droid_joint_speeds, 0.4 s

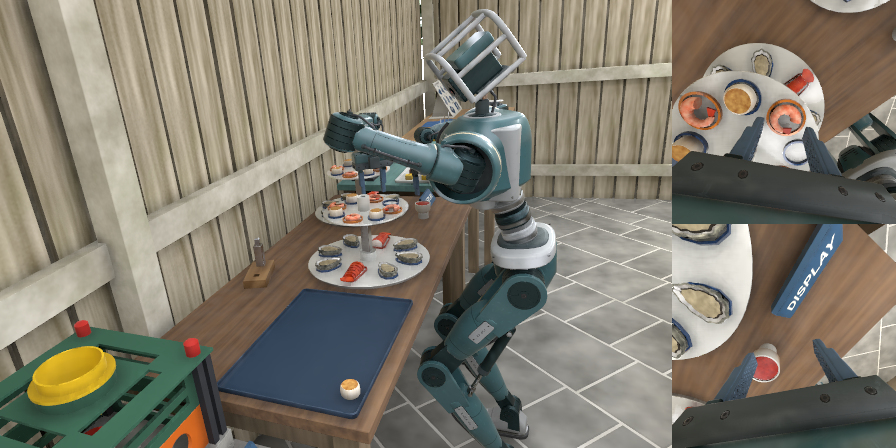R joints 83 96 -90 135 -92 84 -96, 275 -358 872, -3 4 -100, -70 -71 -1, 78. L joints 115 22 -99 111 -68 82 31, 357 30 994, 0 -1 -100, -82 -57 0, 54. Torso joints 335. Base. Camera -141 1450 1446, 39 -86 -35, -92 -37 -10

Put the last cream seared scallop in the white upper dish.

[-0.05, -0.43, 0.04, 0.02, 0.25, 0.00, 0.43, 0.29, 0.21, 0.59, 0.13, 0.31, 0.22, 0.29, -0.42, 0.51, -0.002, 0.000, 0.000, 0.000]
